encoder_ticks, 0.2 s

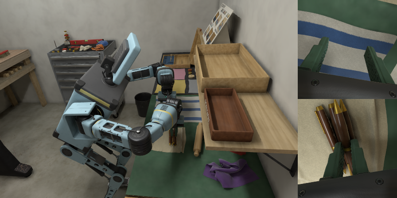R joints 128 29 -89 99 92 -92 -20, 527 -111 34, -1 0 -100, 100 -1 -1, 13. L joints 129 23 -80 104 95 -101 -11, 482 66 92, 1 1 -100, -100 3 -1, 60. Torso joints 264. Base. Camera 566 -1022 833, -16 84 -52, 99 13 -8
3503,2380,1035,3171,3100,1003,1821,13,3513,2314,1141,3228,3129,900,1924,60,264,0,0,2048

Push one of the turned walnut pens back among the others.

3498,2378,1032,3168,3094,1008,1819,28,3513,2315,1141,3228,3129,900,1924,60,264,0,0,2048
